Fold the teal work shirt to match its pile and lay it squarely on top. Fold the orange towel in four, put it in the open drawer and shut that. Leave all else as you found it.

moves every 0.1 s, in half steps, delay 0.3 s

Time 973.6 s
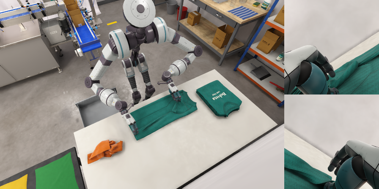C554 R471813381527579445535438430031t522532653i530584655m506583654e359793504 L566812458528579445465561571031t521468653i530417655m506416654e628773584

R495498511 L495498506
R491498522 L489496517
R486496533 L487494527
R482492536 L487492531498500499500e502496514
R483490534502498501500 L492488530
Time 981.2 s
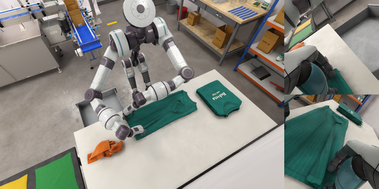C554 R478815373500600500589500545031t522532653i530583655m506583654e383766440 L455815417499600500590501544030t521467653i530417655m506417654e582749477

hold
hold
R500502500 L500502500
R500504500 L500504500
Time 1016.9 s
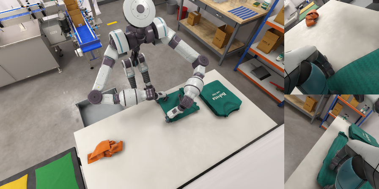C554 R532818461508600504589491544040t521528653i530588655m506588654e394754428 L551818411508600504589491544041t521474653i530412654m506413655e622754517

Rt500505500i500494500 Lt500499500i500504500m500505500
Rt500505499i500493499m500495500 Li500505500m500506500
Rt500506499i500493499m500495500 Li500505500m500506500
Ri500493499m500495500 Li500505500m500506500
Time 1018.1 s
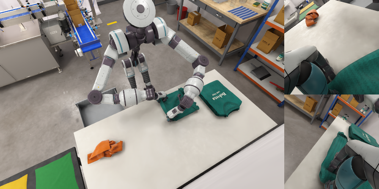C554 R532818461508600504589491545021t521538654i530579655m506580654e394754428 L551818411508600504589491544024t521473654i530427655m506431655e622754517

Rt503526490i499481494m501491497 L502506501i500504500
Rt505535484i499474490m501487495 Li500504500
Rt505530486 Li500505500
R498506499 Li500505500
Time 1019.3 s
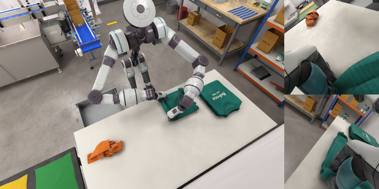C554 R532818461508600504589491544006t519550651i529575654m506577653e394754428 L551818411508600504589491544005t521465653i529439654m504441654e622754517

hold
Lt505461485
R498506499 Lt505459485
hold
hold
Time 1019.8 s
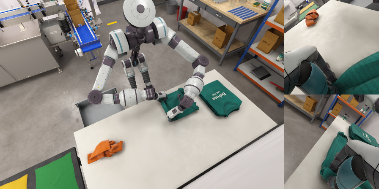C554 R532818461508600504589491544006t519550651i529575654m506577653e394754428 L551818411508600504589491544004t521465653i531440654m504441654e622754517

R499508497
hold
hold
hold
hold
R498506499
hold
hold
R500508500
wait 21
R502494501 L504494500499500502500
R505482503 L510480503
R512464504498498504500 L515462505498500504500
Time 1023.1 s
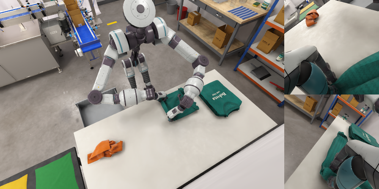C554 R532818461508600504589491544006t519550651i529575654m506577653e394754428 L551818411508600504589491544004t521465654i531440654m504441654e622754517

R514450507497498505500 L519450507497500505500
R518438509497500505500 L521440511497500505500
R521438512499500506500 L525438512497500505500
R525436512499500506500e544472475 L525436512497500505500e524472523
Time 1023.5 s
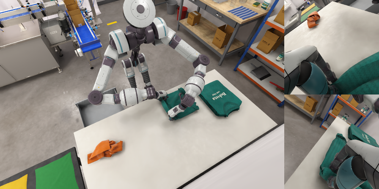C554 R533813461507600503589493545006t519550651i529574654m506577653e396753427 L553813412507600503589493544004t521465654i531440654m504441654e624752518

R527436513496500507500 L530436512497500505500e526470524
R530436512496500507500 L531436513499500506500e523472525
R530436515497500505500 L532438516499500506500e522478527
R534434517497500505500 L532436516497500505500e521476526
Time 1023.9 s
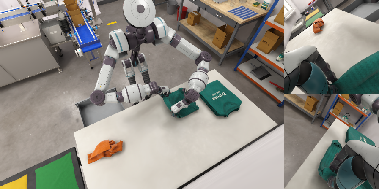C554 R537800464503600502589497545006t519550651i529574654m506577653e402749423 L558800414503600501589497545004t521465654i531440654m504441654e629748523

R533438519497500505500 L532438516497500505500e521478526
R533438519497500505500 L533436514496500507500e519476525
R532438516497500505500m500490496 L532440516499500506500
R530434515497500505500 L530438515499500506500
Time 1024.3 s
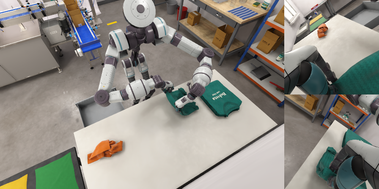C554 R543787466498600499589502545006t519549651i529574654m506577653e413743418 L565787417499600499589501545004t521464654i531440654m504441654e633743528

R529436514499500506500t506529487 L529438514499500506500
R527438513497500505500 L527436513497500505500
R527434513497500505500 L527434513497500505500
R523434512497500505500i500477491 L523434512497500505500e514474516
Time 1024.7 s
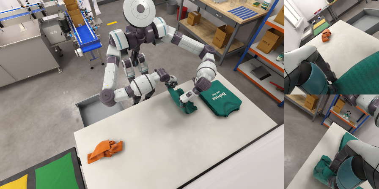C554 R549774470494600497589506545006t519549651i529574654m506577653e425736414 L571774420495600497589506545004t521464654i531440654m504441654e637738533

R521432511497500505500e547450490 L521434511499500506500e512472513
R520434510497500505500e546446492 L520434510499500506500e510476512
R520430510497500505500 L520430510496500507500e508478511
R518432509497500505500 L520434510497500505500e508482511
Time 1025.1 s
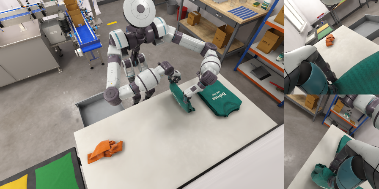C554 R554761472491599495589510545006t519549651i529574654m506576653e437728411 L576761423491599495589510545004t521464654i531440654m504441654e640734537

R520430510497500505500m500490497 L520430510497500505500e508478506
R518430509496500507500 L518432509497500505500e506476505
R516430508496500507500 L516432508496500507500e505476503
R514434507497500505500m501490496 L514434507497500505500
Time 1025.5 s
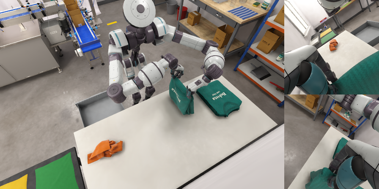C554 R559745474487599493588515544006t519549651i530573654m506576653e448715410 L580745425487599493588515544004t521464654i531439654m504441654e642728539

R510446507499500506500t506531487 L511444505499500506500
R507452504t506531486 L507452504
R506462501499500502500i499477491m500490496 L505464503
R504482502m500489496 L502482501499500502500
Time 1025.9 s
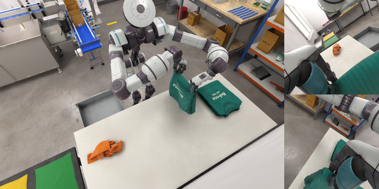C554 R561734476483598492588519544006t519549652i530573654m506576654e454707410 L583733426483598491588519544004t521464654i531439654m504441654e643724540

R502492501
hold
Ri502476490
Rt507532485
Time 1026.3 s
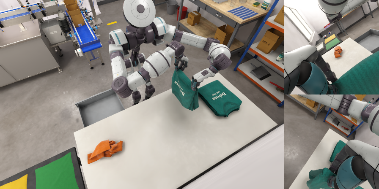C554 R562727476481598491587521544005t519549652i527573654m506575654e458702411 L583727427481598491587521544004t521464654i531439654m504441654e643722540

hold
hold
hold
hold
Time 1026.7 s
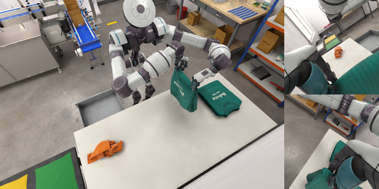C554 R562727476481598491587521544005t520548652i531572654m506575654e458702411 L584727427481598491587521544004t521464654i531439654m504441654e643722540

hold
hold
hold
hold
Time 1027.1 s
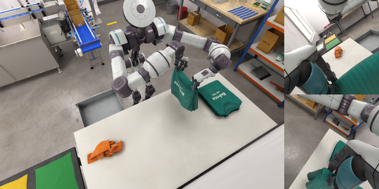C554 R562727476481598491587521544005t520548652i532572654m506575654e458702411 L584727427481598491587521544004t521464654i531439654m504441654e643722540

hold
hold
hold
hold
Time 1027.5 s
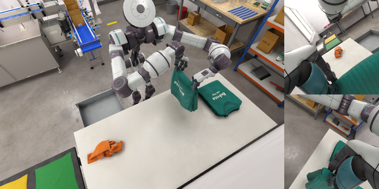C554 R562727476481598491587521544005t520548652i532572654m506575654e458702411 L584727427481598491587521544004t521464654i531439654m504441654e643722540

hold
hold
hold
hold
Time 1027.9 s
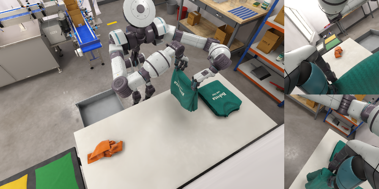C554 R562727476481598491587521544005t520548652i532572654m506575654e458702411 L584727427481598491587521544004t521464654i531439654m504441654e643722540

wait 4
R497496492499494502500 L509496496499496502500
R496494482496490503500 L516492490498490504500
R495488470496484504500 L525488486496484503500
R494486463496480504500 L529486483496482504500
R493484456496476507500 L534482481495478506500
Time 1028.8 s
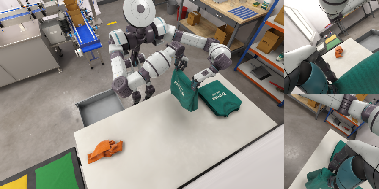C554 R562727475481598490586521546005t520548652i532572654m506575654e458702411 L585726426481598490586522546004t521464654i531439654m504441654e643722540

R490484453494476508500 L537482480495474506500e508490524
R491482451494474508500 L535482479493474505500
R490482448495474506500 L532482480493474505500
R490486448494474508500 L528488480495474506500
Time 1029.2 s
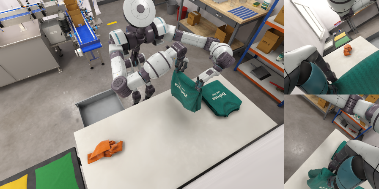C554 R560724467479597485578526557005t520548652i532572654m506575654e457701411 L590723422479597485578526557004t521464654i531439654m504440654e644722542

R491488446494474508500 L525486481495472506500
R493488447492472507500e502482501 L521488481493472505500
R491488446493472505500t505532485 L520488483491472504500
R489488445491474504500 L519488485491474504500
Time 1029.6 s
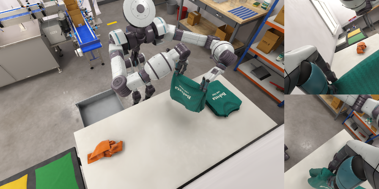C554 R558720456479595477565532569005t521548652i532572654m506575654e457699411 L597720417478595477565531569004t520464653i531440654m503440654e646721547

R490490444491474504500 L517488484492474503500
R491490442492474503500 L515490483492474503500e505488521
R491490442492474503500e487470500 L514490485490472502500
R489492441491474504500e484456501 L513490487490472502500
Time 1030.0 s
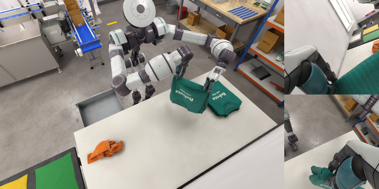C554 R556718443481593467548538579005t521548652i532572654m506575654e457697411 L601717413481593468548538579003t520464653i531440654m503440654e647720552

R489490441491474504500e486458502 L511492487492474503500
R491490442492472503500e483458503 L511492487492474503500
R493492438492472503500e485458504 L513492488493472501500
R493494438492474503500e491460504 L510494489493472501500
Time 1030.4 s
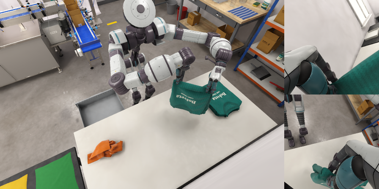C554 R555717432486591460533542584005t522548652i532572654m506575654e455692411 L604716410485591460534542584003t519463653i531440654m503440654e648718555

R494494441492474503500e490456506 L507494490492472503500
R495492442492474503500e493466505 L506496492492472503500
R495494442492472503500e498480504 L504494493493474501500
R495498442492472503500e497496501 L501496494492474498500
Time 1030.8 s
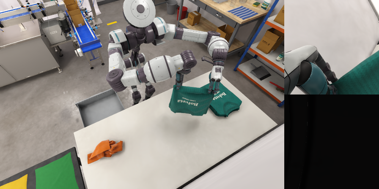C554 R554715417493588453514547587005t522548652i532572654m506575654e452682412 L606714407493588453514547587003t519463653i531440654m503440654e648717557

R498494441491474500500e494480504 L500496491492472498500
R498496441492474498500e488470505 L497498492492472498500t507461485
R499496444492474498500e491476504 L497496492493472496500
R499496444492474498500e495490502 L496496491493472496500
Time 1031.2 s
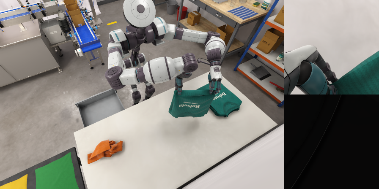C554 R554714407501586449499551586005t522548652i532572654m506575654e451680413 L607713406500586449500551586003t518463653i531440654m503440654e648718557

R502498443491472500500 L494500490493472496500
R503496439491472500500 L495498488493472496500
R504500442492474498500 L494502490493472496500
R504500446492476498500 L491500491494474499500
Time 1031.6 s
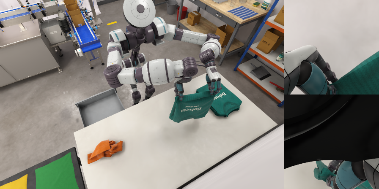C554 R554713393513583445482556581005t522548652i532572654m506575654e450676413 L607712403513582445482557581003t518463653i531440654m503440654e646722551

R504498453492478498500 L490498493495478497500
R504498464494482499500 L492496494495482497500
R503498472494486499500 L493500496496486498500
R503500486 L498500499498492499500
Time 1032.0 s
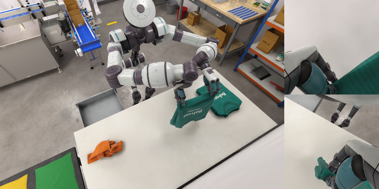C554 R556713383522580445470559575005t522548652i532572654m506574654e450677413 L606712402522580444470560574003t517463653i531440654m503440654e645724545

R501500494
hold
hold
hold
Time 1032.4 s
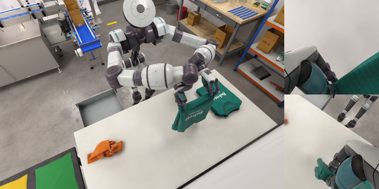C554 R556713378527579445464562570005t522548652i532572654m506574654e450678413 L605712401527579445465562570003t517463653i531440654m503440654e643726540

hold
L500500500 B500502500
B501504500
B501508500
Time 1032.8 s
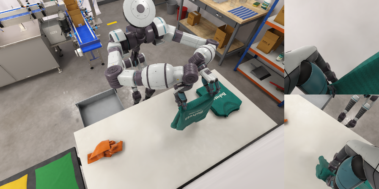C554 R557713378527579445464562570005t522548652i532572654m506574654e451678413 L605712401528579445465562570003t517463653i531440654m503440654e643726540

B502511500
B502514500
B502517500
B502520500
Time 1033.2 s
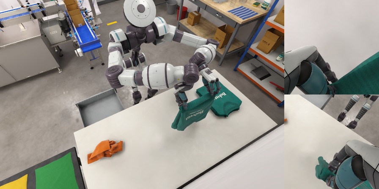C554 R558713378528579445465562570005t522548652i532572654m506574654e452678413 L607712401528579445465562570003t517463653i531440654m503440654e644726540

B503522500
B504525500
B504527500
B504530500
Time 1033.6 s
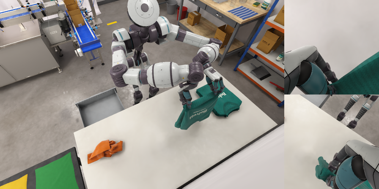C554 R565713381527579445465562570005t522548652i532572654m506574654e458678416 L614712404528579445465562571003t517463653i531440654m503440654e650726543

B504532500
B505534500
B505536500
B505537500
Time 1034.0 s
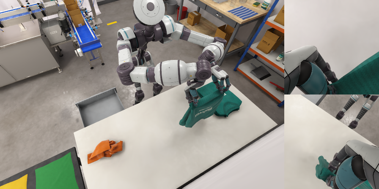C554 R578713385527579445465562570005t522548652i532572654m506574654e472678420 L626712408528579445465562571003t517463653i531440654m503440654e664726547

B505539500
B506540500
B506541500
B506542500
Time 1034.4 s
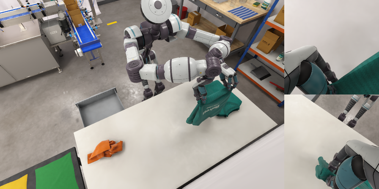C554 R590713389527579445465562570005t522548652i532572654m506574654e482678424 L639712412528579445465562570003t517463653i531440654m503440654e675726551

B506542500
B506542500
B506542500
B506543500
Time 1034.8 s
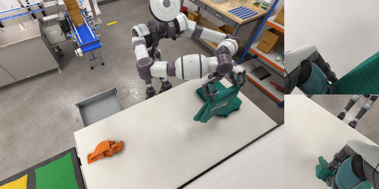C554 R609713395527579445465562570005t522548652i532572654m506574654e503678430 L657712418528579445465562570003t517463653i531440654m503440654e695726557

B506542500
B506541500
B505540500
B505540500
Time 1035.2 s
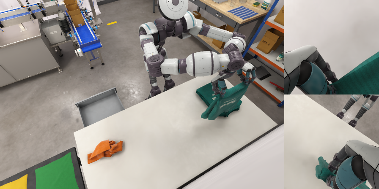C554 R623713400527579445465562570005t522548652i532572654m506574654e515678434 L672712423528579445465562570003t517463653i531440654m503440654e707726561

B505538500
B505536500
B505534500
B505533500
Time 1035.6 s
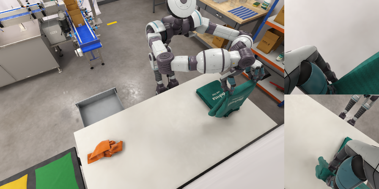C554 R639713405527579445465562570005t522548652i532572654m506574654e531678440 L687712428528579445465562570003t517463653i531440654m503440654e723726567

B505531500
B504529500
B503526500
B503523500
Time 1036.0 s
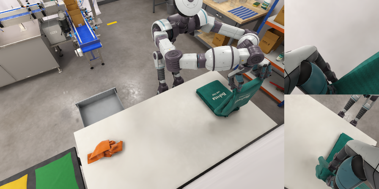C554 R652713410527579445465562570005t522548652i532572654m506574654e545678444 L701712433528579445465562570003t517463653i531440654m503440654e737726571

B503520500
B503518500
B502515500
B501512500
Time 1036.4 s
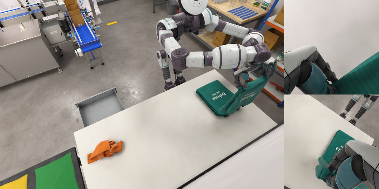C554 R663713414527579444464562570005t522548652i532572654m506574654e557678448 L712712436527579445465562570003t517463653i531440654m503440654e749726575

B501508500
B501505500
hold
hold
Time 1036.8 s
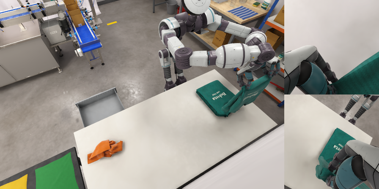C554 R668713415527579445464562570005t522548652i532572654m506574654e561678450 L717712438527579445465562571003t517463653i531440654m503440654e753726577

hold
hold
hold
hold
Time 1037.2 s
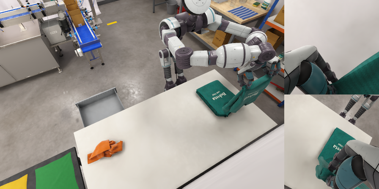C554 R668713415527579445465562570005t522548652i532572654m506574654e562678450 L717712438528579445465562571003t517463653i531440654m503440654e754726577

L500500500
hold
hold
hold
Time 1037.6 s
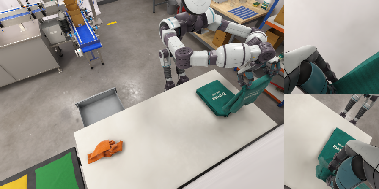C554 R668713415527579445465562570005t522548652i532572654m506574654e562678450 L717712438528579445465562570003t517463653i531440654m503440654e754726577

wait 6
R501508489 L502506492
R501516480498500499500 L503516481498500499500
R502528470 L504528470
R501532467498500499500 L505534467496498498500
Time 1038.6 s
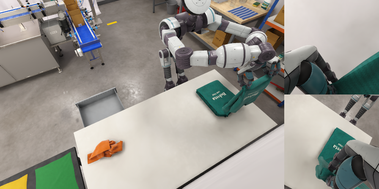C554 R668713415527579445465562570005t522548652i532572654m506574654e562678450 L717712438528579445465562570003t517463653i531440654m503440654e754726577

R499540470496500498500 L504538470
R497544479 L499542479496500498500
R495546493495500497500 L498544495496500498500e498522508
R495544506e479518494 L496548507495500497500e500522518
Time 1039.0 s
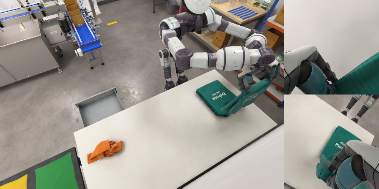C554 R669718410528578444465562570005t522548652i532572654m506574654e563681450 L718716433528578444465563570003t517463653i531440654m503439654e753729574

R490548520495500497500e474518494 L493548519495500497500
R487548527e467520495 L488548528495500497500
R485548530496500498500 L485548530
R485544530496500498500 L483546530497500496500
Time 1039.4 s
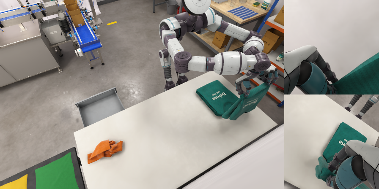C554 R668728408529576442466565568005t522548652i532572654m506574654e559686448 L717727431529576442466565568003t517463653i531440654m503439654e752736576

R482542531496500498500 L485540530
R481540533 L483540534498500499500
R481538538498498499500 L482538536498500499500
R480536539498500499500 L483536538496500498500
